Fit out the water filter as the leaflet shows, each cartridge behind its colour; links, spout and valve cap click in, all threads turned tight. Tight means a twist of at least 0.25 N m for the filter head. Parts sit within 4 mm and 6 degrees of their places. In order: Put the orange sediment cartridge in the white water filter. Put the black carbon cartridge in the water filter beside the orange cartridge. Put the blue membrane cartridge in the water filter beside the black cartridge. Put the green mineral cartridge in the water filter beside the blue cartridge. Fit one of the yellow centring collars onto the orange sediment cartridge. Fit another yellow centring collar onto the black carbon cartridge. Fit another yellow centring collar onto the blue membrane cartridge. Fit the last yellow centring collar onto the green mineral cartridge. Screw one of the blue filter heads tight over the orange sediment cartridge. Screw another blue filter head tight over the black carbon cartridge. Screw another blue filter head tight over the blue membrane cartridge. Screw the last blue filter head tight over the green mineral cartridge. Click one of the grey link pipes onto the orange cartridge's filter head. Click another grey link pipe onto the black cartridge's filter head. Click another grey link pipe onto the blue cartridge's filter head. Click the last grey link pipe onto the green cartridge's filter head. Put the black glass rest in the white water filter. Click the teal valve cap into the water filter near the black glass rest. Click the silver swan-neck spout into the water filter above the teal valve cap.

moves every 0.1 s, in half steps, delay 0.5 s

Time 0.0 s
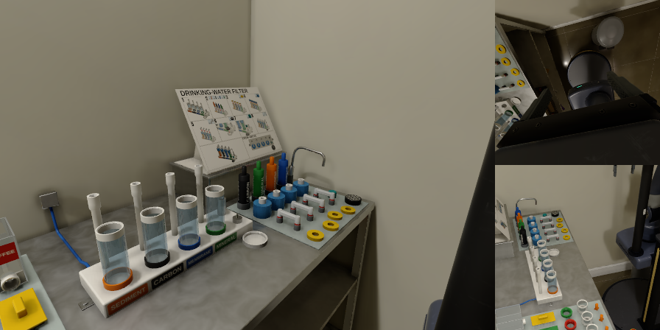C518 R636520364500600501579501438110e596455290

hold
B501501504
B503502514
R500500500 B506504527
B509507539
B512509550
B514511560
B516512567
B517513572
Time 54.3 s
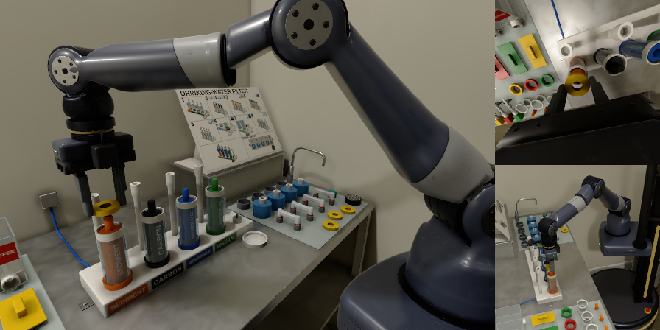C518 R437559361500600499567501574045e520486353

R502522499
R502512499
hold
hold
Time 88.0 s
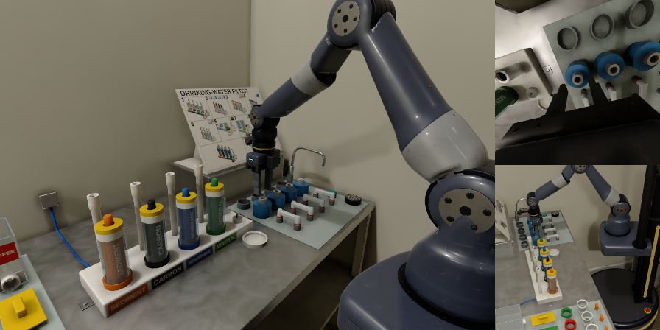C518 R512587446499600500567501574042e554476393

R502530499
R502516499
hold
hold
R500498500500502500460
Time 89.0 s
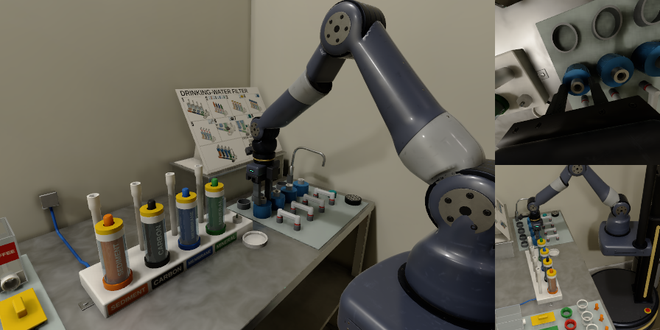C518 R513595446499600500567501574042e551480396

hold
hold
hold
hold
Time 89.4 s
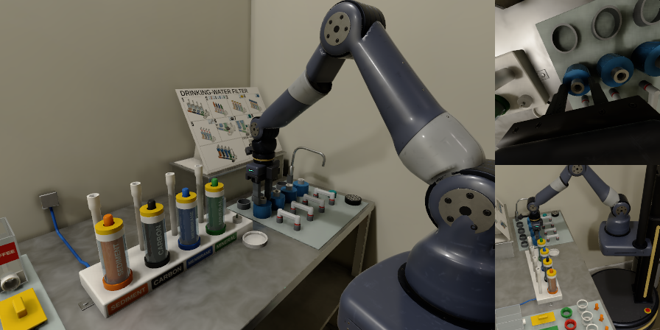C518 R513595446500600500568501574040e551480396

R499480492500496500500
R497460478500490500500
R492446448501468502500
R485440416500446500500
R482442399500430500500
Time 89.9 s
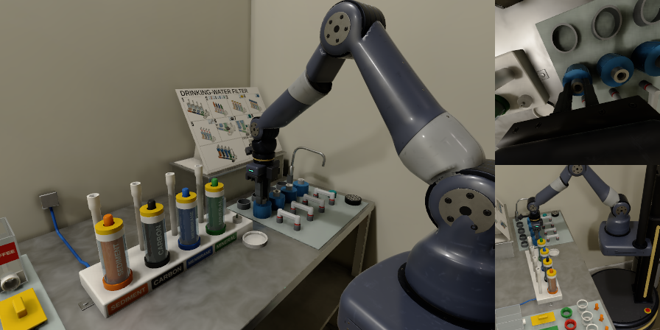C518 R513595446500600500568500574022e551480396

R479448391500420500500
R477454396500416500500
R472456400497414499500
R468460409497414499500
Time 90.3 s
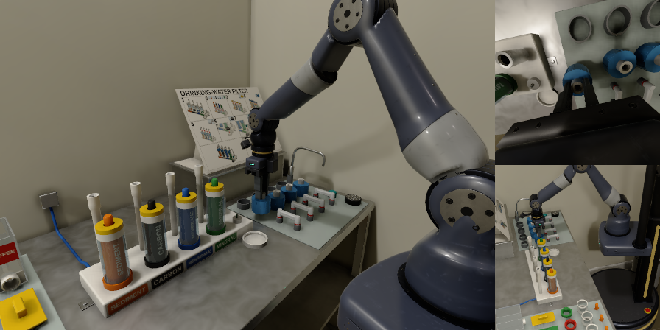C518 R510585435499600500549500587022e554472386

R463462413498414501500
R461462418500416500500
R456462424500414500500
R450462430498414501500
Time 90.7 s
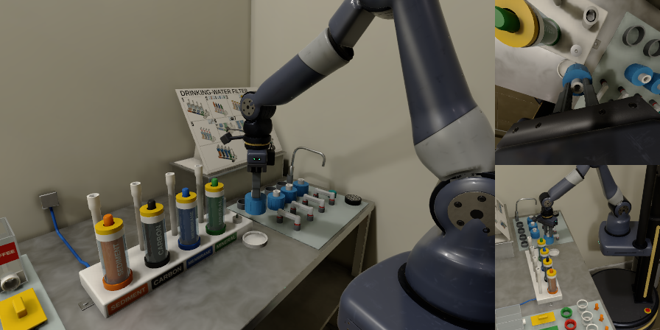C518 R506576415499600501496499600022e557465374

R445462434498416501500
R440462438500414500500
R433462444500414500500
R429460449498416501500
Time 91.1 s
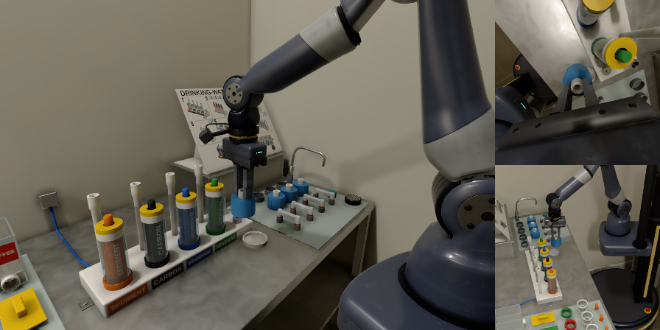C518 R497567396500600500435499576022e559461363

R423460451498414501500
R416460454498414501500
R409460458500414500500
R401462461501416502500
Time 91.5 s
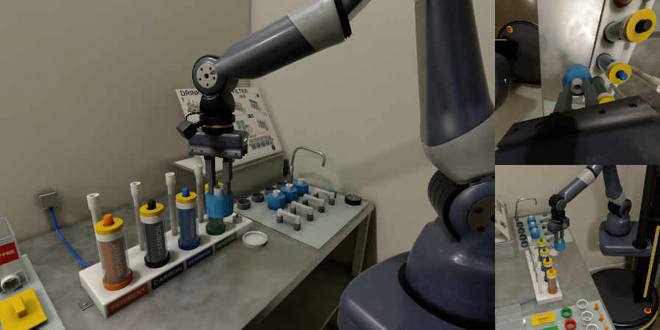C518 R484559381500600500402500520022e556461358

R395466461499418503500
R398480466498430501500
R409496471500442500500
R439514482501464502500
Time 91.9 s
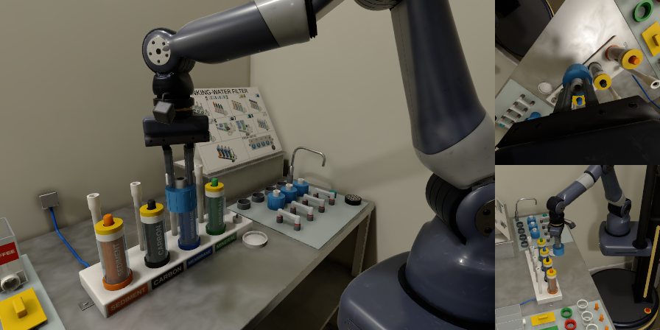C518 R466550371500600499410500457022e547465355

R470524493499486503500
R491516499499496503500
hold
hold
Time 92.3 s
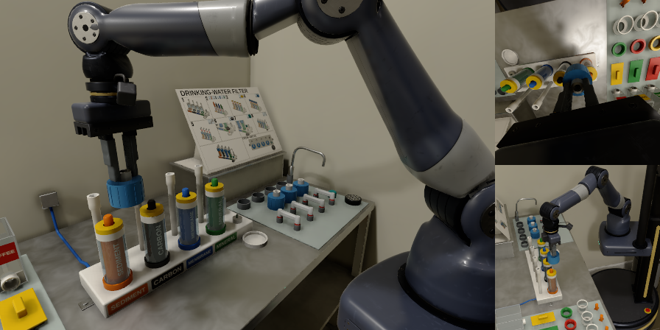C518 R443545362501600499448500414022e529477354

hold
hold
R503512501
R503526501
